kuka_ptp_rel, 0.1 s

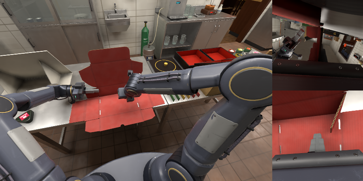R joints -23 17 7 116 -44 35 60, 450 -54 50, 46 15 -87, 3 -99 -16, 0. L joints 17 47 6 79 53 83 64, 538 110 57, -4 -98 -17, 99 -2 -16, 2. Torso joints 386. Base. Camera 49 -18 548, 65 -16 -74, -23 -97 0

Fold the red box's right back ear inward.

R: PTP_REL {A1 -4.02, A2 -1.23, A3 0.12, A4 3.22, A5 -3.40, A6 1.28, A7 6.92}
R: GRIP(0.4)
L: PTP_REL {A1 -0.38, A2 1.28, A3 -0.46, A4 -1.91, A5 0.14, A6 1.26, A7 4.34}
L: GRIP(0.1)
